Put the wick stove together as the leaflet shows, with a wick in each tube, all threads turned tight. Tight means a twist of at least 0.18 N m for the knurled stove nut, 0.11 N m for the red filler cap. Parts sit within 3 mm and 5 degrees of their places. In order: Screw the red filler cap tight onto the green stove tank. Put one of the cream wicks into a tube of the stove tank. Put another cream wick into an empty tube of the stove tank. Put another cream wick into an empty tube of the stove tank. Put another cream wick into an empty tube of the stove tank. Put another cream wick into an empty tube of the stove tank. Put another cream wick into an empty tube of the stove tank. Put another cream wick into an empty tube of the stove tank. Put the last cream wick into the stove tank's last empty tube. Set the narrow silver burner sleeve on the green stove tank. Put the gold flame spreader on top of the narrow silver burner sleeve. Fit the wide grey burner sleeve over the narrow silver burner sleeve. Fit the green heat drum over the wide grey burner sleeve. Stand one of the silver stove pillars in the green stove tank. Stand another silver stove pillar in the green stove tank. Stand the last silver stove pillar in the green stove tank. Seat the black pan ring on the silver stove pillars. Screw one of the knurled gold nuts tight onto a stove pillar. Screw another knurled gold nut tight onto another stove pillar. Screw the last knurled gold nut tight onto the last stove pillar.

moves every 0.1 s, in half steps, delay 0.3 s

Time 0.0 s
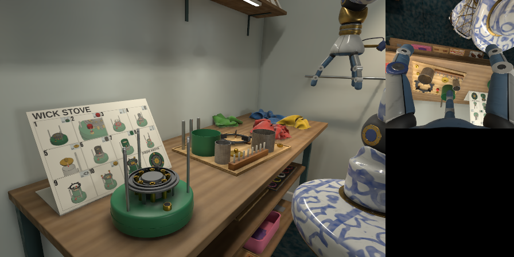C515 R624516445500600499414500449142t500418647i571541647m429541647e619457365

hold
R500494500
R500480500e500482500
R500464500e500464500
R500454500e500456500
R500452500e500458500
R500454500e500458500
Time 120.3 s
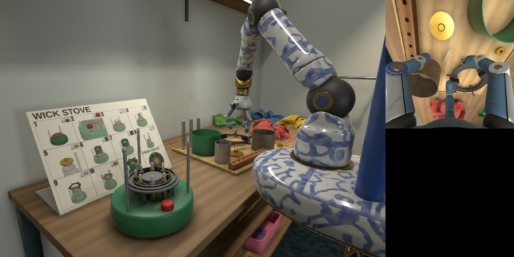C515 R558573517500600500459500591064t500452647i533519641m470517636e555463450

R500514500t500512490i493496498
R501516502t500509495
R501516502t500507498i498499500
R500516500500498500500t500505499
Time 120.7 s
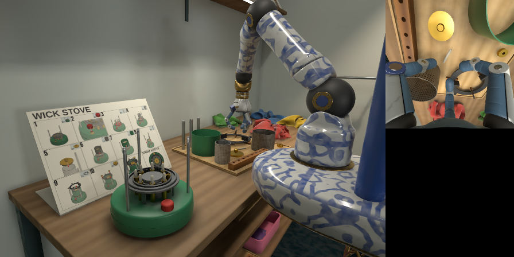C515 R558576517500600500458500591039t500468635i522513633m479512633e555465452

R497516499t500502500
R498518501t500494501i497498498m503498498
R501518502t500502500i499500500m501500500
R501518502m500501500
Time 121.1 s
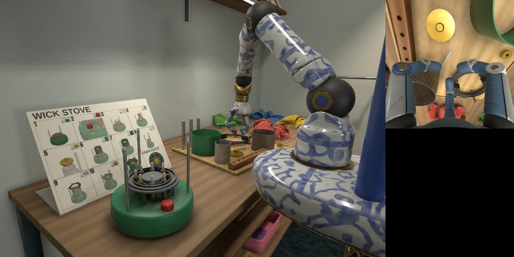C515 R558580517500600500458500591032t500475632i520512633m480511633e554466453

R500518500i501501501m499501501
R497518499500498500500
R498518501
R500518500
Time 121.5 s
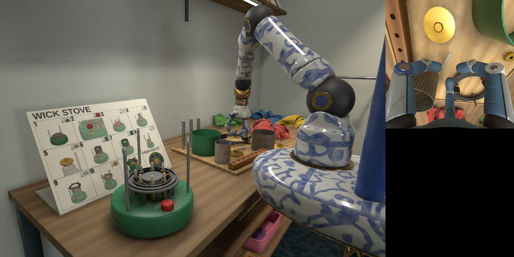C515 R558584517500600500458500591030t500476633i519511632m481511632e554468455

R500516500
R500510500e493508503
R500508500
R500508500
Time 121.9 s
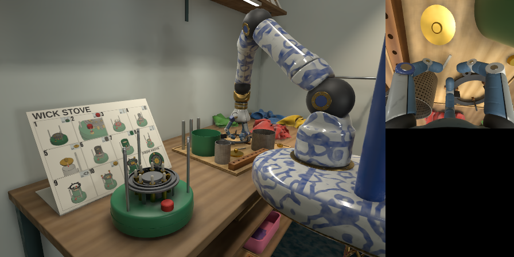C515 R557588517500600500457500590030t500477633i520512633m481512632e553470457

R500508500
R500506500
R500506500
R500508500
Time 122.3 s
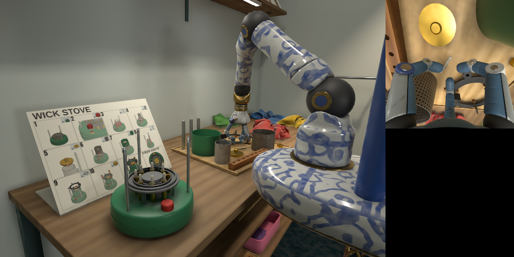C515 R557590517500600500457500590030t500477633i520512633m481512633e552472458

R500508500
R500506500500498500500
hold
hold
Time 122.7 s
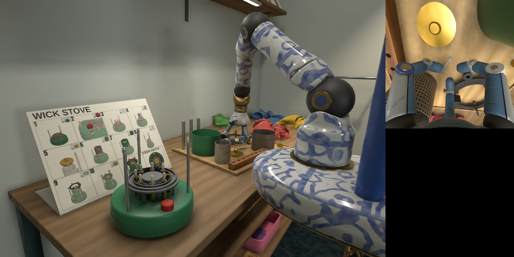C515 R557591517500600500457500590030t500477633i520512633m481512633e552473458

R502500499
hold
R500500500
hold
hold
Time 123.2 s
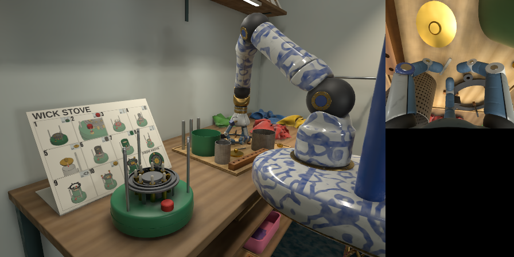C515 R558592517500600500456500590030t500477633i520512633m481512633e552473459

R500502500
R498518501500502500500
R498534501
R498538501
R498530501
R498516501
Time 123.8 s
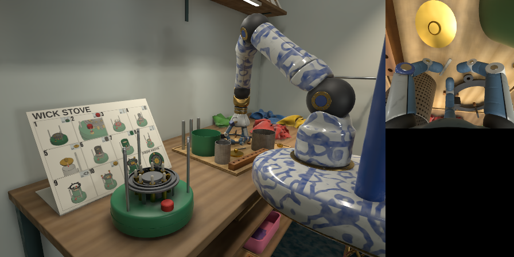C515 R557595517500600499457501590030t500477633i520512633m481512633e552475461

hold
hold
hold
hold
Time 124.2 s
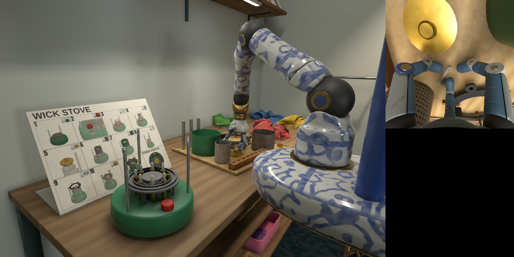C515 R557600518500600500457500590030t500477633i520512633m481512633e551478462

R502502499
hold
R500502500
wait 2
Rt500502500i498498500m502499500
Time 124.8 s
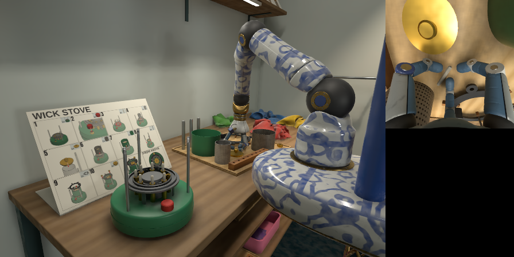C515 R557600517500600500457500590030t500477632i520512633m481511632e551478463

R500502500t500504500i496497500m504497500
Rt500504500
Rt500504500i496498500m504498500
R500502500t500503500i496498500m504498500
Rt500503500i496498500m504498500
Rt500503500i496498500m504498500
Rt500504500i496498500m504498500
